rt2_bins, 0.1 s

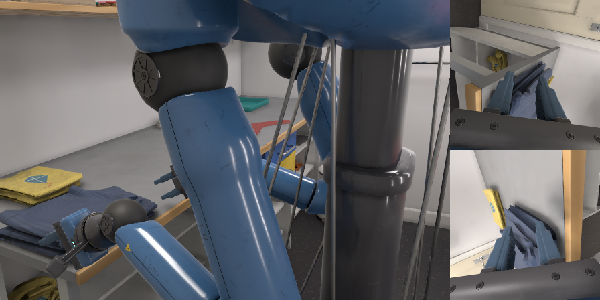R 425 -176 867, 88 0 -47, -47 0 -88, 33. L 429 178 868, 88 0 -48, 48 0 88, 35. Base. Camera -196 615 1273, 46 -84 -29, -88 -47 -2

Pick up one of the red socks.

0 133 121 131 128 129 129 152 134 132 131 128 131 128 151 128 128 128
